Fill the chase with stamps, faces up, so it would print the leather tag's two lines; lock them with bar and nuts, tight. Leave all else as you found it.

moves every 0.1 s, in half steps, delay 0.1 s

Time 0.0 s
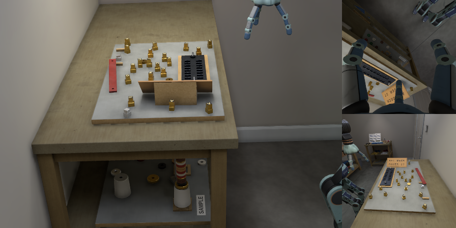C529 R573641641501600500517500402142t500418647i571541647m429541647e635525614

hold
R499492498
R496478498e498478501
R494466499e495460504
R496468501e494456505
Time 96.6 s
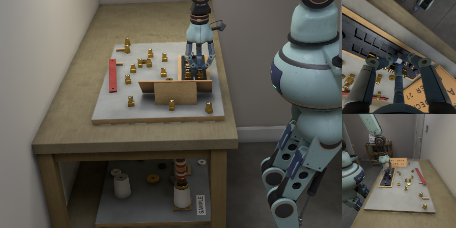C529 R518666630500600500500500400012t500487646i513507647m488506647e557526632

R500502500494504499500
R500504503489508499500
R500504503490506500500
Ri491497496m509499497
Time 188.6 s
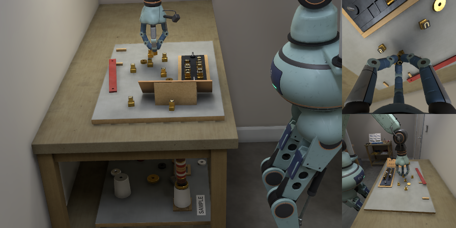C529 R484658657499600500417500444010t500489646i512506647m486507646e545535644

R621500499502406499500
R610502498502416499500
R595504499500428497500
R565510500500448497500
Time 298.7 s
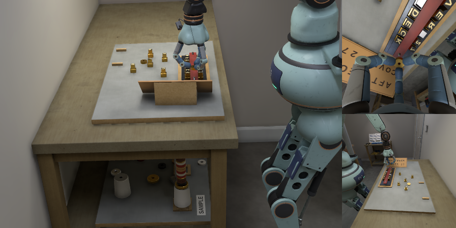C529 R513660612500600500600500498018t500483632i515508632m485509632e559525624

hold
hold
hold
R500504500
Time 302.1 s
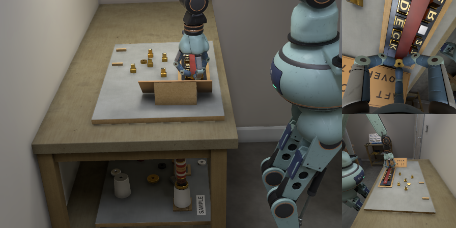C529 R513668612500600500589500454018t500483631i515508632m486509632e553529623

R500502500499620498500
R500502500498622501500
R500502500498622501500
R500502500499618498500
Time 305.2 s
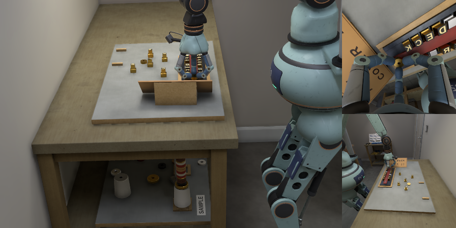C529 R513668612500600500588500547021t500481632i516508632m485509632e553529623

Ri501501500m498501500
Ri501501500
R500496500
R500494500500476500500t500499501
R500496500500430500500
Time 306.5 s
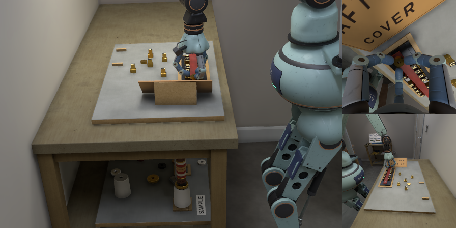C529 R513667612500600500452500588024t500479633i518510632m483510632e554529623

R500500500502388499500
R500500500502390499500
R500500500500388500500
R500500500501388502500
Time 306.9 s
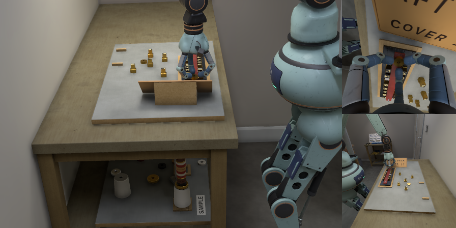C529 R513667612500600500401500512024t500479633i518510632m483510632e554529623

R500500500501388502500
R500500500502388499500
R500500500502390499500
R500500500501390502500
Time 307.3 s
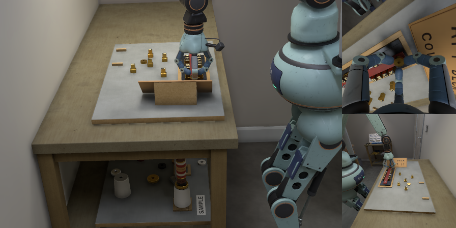C529 R513667612500600500424500434024t500479633i518510632m483510632e554529623

R500500500501390502500
R500500500503388500500
R500500500502388499500
R500500500500388500500
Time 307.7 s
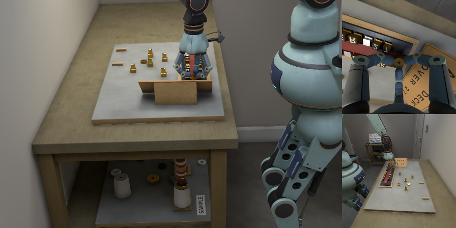C529 R513667612500600500498500400024t500479633i518510632m483510632e554529623

R500500500500388500500
R500500500501388502500
R500500500501388502500
R500500500503388500500
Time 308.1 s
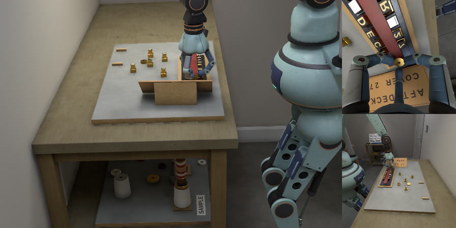C529 R513667612500600500573500432024t500479633i518510632m483510632e554529623

R500500500503390500500
R500500500500388500500
R500502500500414500500
R500504500500458500500
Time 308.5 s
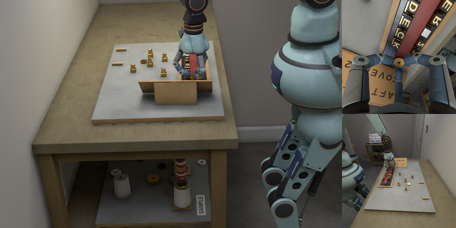C529 R513668612500600500600500500024t500479633i518510632m483510632e553529623

R500504500t500505500i496498500m504498500
hold
Rt500505500
Rt500504500i496498500m500500501
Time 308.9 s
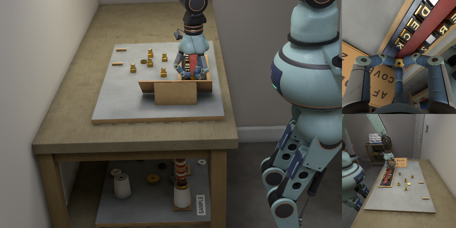C529 R513668612500600500600500506018t500483633i515508633m485509633e553529623

Rt500500499i498499499m502499499
Rt500502497i495498497m504497497
R500502500500526500500i495497496m505497496
R500500500500574500500t500502498i496498497m504498497
R500500500500610500500m504498498
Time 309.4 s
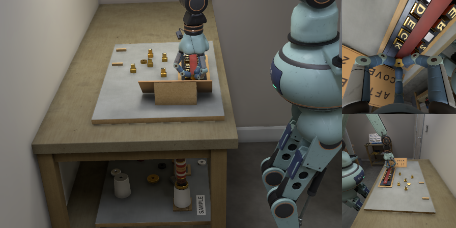C529 R513668612500600500600500490018t500483632i515508633m485508632e553529623

R500500500500618500500t500503498
R500500500498620501500i495498497m505497497
R500500500497620500500t500504498i494498497
R500500500499622498500
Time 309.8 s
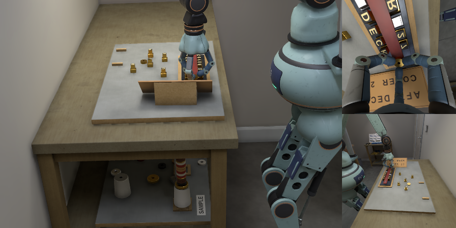C529 R513668612500600500546500411018t500483632i515508632m485509632e553529623

R500500500499622498500
R500500500500620500500
R500500500500620500500i494498496
R500500500497622500500
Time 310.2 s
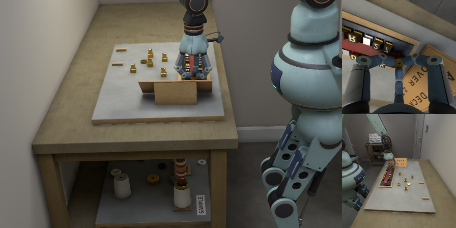C529 R513668612500600501459501409018t500483632i515508633m485509632e553529622

R500500500497620500500
R500500500500620500500
R500500500500618500500
R500502500497620500500
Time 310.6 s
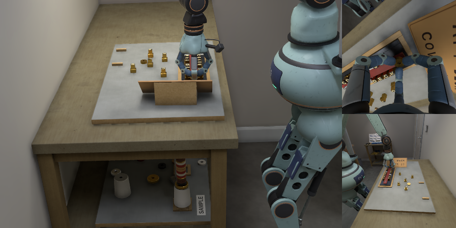C529 R513668612500600501403500475018t500483632i515508633m485509632e553529622

R500502500497622500500
R500500500500622500500
R500500500500618500500
R500502500498622501500
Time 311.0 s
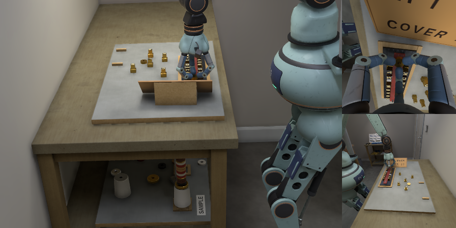C529 R513668612500600501420500560018t500483632i515508633m485509632e553529622

R500502500497622500500
R500500500497620500500
R500500500500620500500
R500502500500620500500
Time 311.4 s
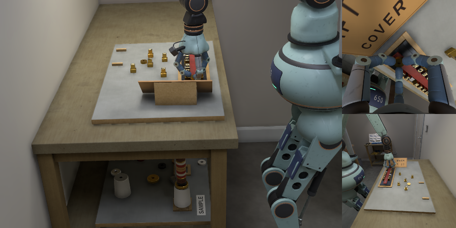C529 R513668612500600500487500599018t500483632i515508633m485509632e553529623

R500502500498620501500
R500500500497622500500
R500500500499620498500
R500502500500594500500
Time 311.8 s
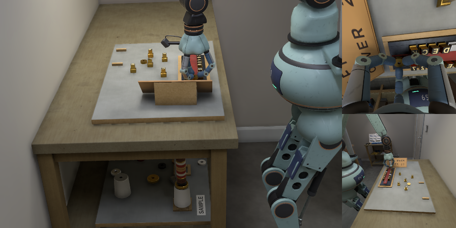C529 R513668612500600500570500572018t500483632i515508632m485509632e553529623

R500502500500544500500
R500500500500512500500
hold
hold
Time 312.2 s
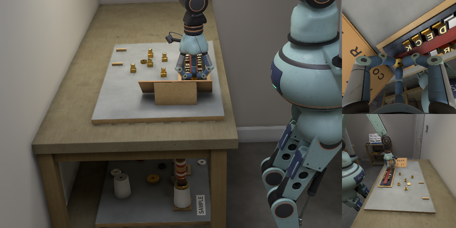C529 R513668612500600500588500547018t500483632i515508632m485509632e553529623

hold
Rt500502499i497499498m503498498
Rt500501500i500499500m501500500
Rt500498500i502501500m498501500
Rt500497500i503502500m497502500
hold
Rt500498500
hold
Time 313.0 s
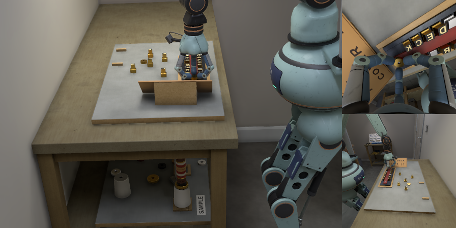C529 R513668612500600500588500547024t500480633i518510633m482510632e553529623

Rt500499500
hold
R500496500
R500494500500472500500
R500496500500424500500
R500498500500392500500
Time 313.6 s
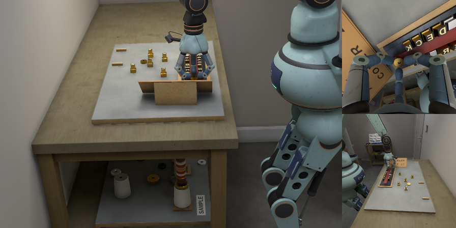C529 R513668612500600500580500560025t500480633i518510633m482511632e554529623

R500500500501382502500
R500500500501380502500
R500500500503378500500
R498500501503380500500
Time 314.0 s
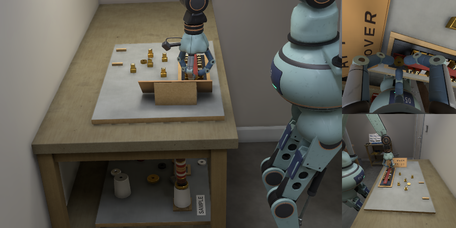C529 R513667612500600500505500600025t500480633i518510633m482511632e554529623

R500500500500380500500
R500500500500380500500
R500500500502380499500
R500500500503380500500
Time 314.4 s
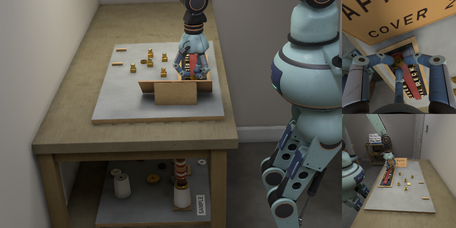C529 R513667612500600500432500573025t500480633i518510633m482511632e554529623

R500500500500380500500
R500500500500380500500
R500500500501380502500
R500500500503382500500
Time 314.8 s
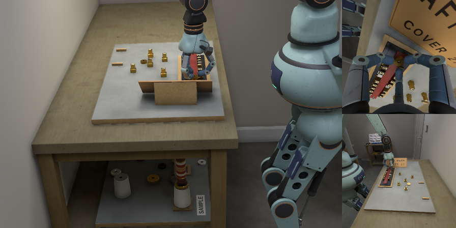C529 R513667612500600500402500481025t500480633i518510633m482511632e554529623

R500500500503382500500
R500500500502378499500
R500500500500378500500
R500500500500380500500
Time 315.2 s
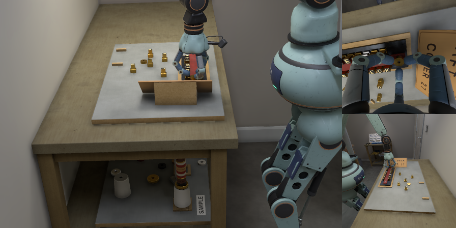C529 R513667612500600500453500412025t500480633i518510633m482511632e554529623

R500500500503380500500
R500500500503380500500
R500500500501382502500
R500500500500378500500
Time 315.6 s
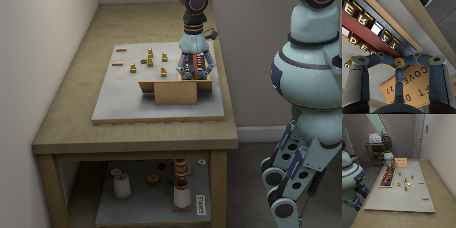C529 R513667612500600500540500408025t500480633i518510633m482511632e554529623

R500500500502378499500
R500500500501380502500
R500500500501382502500
R500502500500408500500
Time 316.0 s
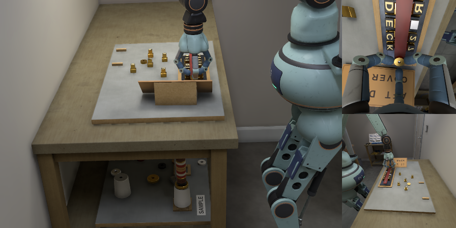C529 R513667612500600500597500474025t500480633i518510633m482511632e554529623

R500504500500454500500
R500506500t500505500i496498500m504497500
hold
Rt500505500i496498500
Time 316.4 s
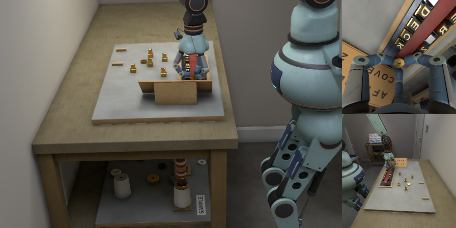C529 R513668612500600500600500506024t500480633i518510633m483510632e553529623

Rt500501500i499500500m504498500
Rt500499499m502499500
Rt500501498i496498497m503499498
Rt500503498i494497497m504498497
Rt500502499i496498498m503499498
R500500500500526500500t500503499m504498498
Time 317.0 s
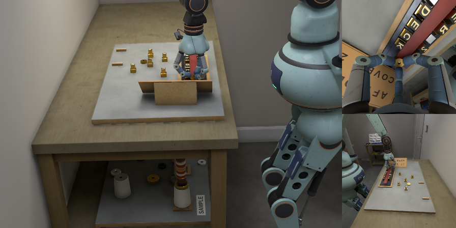C529 R513668612500600500600500505018t500483632i515509633m486508633e553529623

R500500500500574500500
R500500500500608500500
R500500500499618498500t500503498i495497497m504498497
R500502500497620500500i494497497m505497497
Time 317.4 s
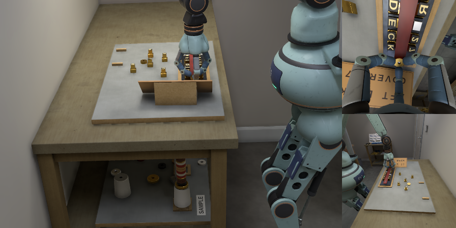C529 R513668612500600500580500440018t500483632i516509633m486508633e553529623

R501502502497620500500t500504498i493497496m505497496
R500500500499622498500
R500500500499622498500i494496496
R500502500500620500500
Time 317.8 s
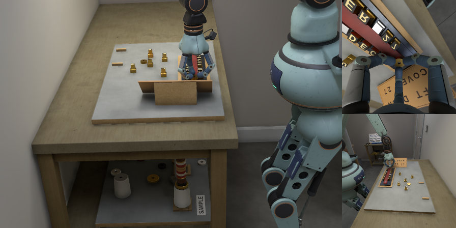C529 R513668612500600500502500400018t500483632i515509633m486508633e553529623

R500502500500620500500
R500500500499618498500
R500502500497620500500
R500502500498622501500
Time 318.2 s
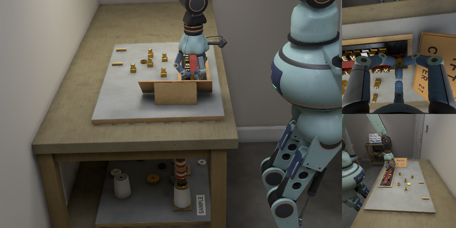C529 R513668612500600500424500435018t500483632i515509633m486508633e553529623

R500502500500622500500
R499502498499620498500
R499502498497620500500
R500502500498620501500
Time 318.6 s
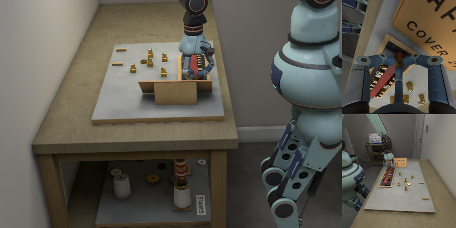C529 R513668612500600500402500519018t500483632i515509633m486508633e553529623

R500502500500622500500
R500502500500620500500
R500502500498620501500
R498502501498620501500
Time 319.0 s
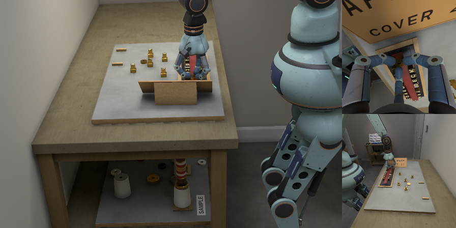C529 R513668612500600500454500589018t500483632i515509633m486508632e553529623

R498502501497620500500
R498502501499620498500
R498502501500622500500
R500502500500620500500
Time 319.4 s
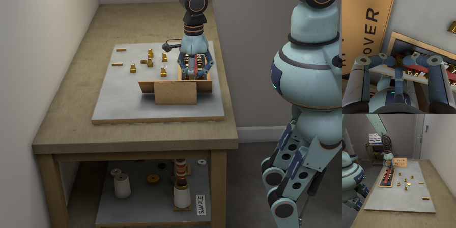C529 R513668612500600500541500591018t500483632i515509633m486508632e553529623

R500502500500620500500
R498502501500592500500
R500502500500546500500
R500500500500512500500
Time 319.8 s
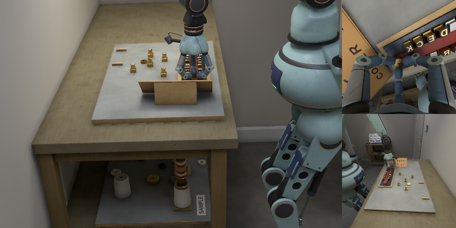C529 R513668612500600500588500548018t500483632i515509633m486508632e553529622

hold
Ri495497497m505498497
Rt500502499i498499499m502499499
Rt500499500i500499500m500499500
Rt500498500i502501500m498501500
Rt500497500i503502500m497502500
Ri503502500
Rt500498500
